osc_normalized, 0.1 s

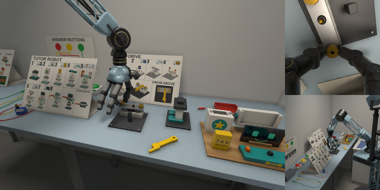R 686 47 81, -1 0 -100, -100 7 1, 18, tips 0 -22 175, 30 108 170, 0 20 178, -30 108 169. Base. Camera 248 -341 369, 78 48 -41, 53 -85 0

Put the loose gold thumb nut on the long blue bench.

[0.000, 0.000, 0.000, 0.000, 0.000, 0.000, 0.95, 0.000, 0.000, 0.000, 0.000, -0.017, 0.009, 0.000, 0.000, 0.000, 0.000, -0.017, 0.009, 0.000, 0.000, 0.000]
